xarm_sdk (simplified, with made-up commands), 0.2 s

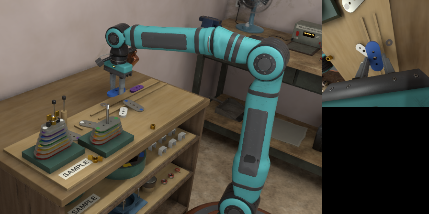R 617 147 101, 0 -1 -100, 100 4 0, 35. Camera -362 1136 772, 53 -71 -47, -76 -64 10
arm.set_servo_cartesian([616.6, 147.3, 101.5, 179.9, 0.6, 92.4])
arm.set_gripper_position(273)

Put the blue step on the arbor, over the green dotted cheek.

arm.set_servo_cartesian([567.4, 208.8, 138.4, 180.2, 0.2, 93.4])
arm.set_gripper_position(210)
